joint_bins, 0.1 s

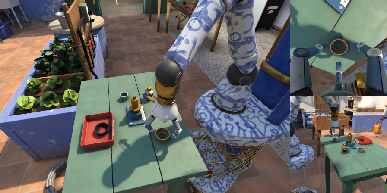R joints 23 19 45 116 -17 51 -152, 435 108 873, 1 0 -100, -100 -6 -1, 70, tips 0 -43 146, 37 22 146, -37 21 146. Torso joints 429. Base. Camera 572 439 1359, -16 -73 -67, -97 23 -2

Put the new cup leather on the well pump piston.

126 131 126 131 124 123 131 126 128 128 128 128 128 128 128 128 128 128 128 128 128
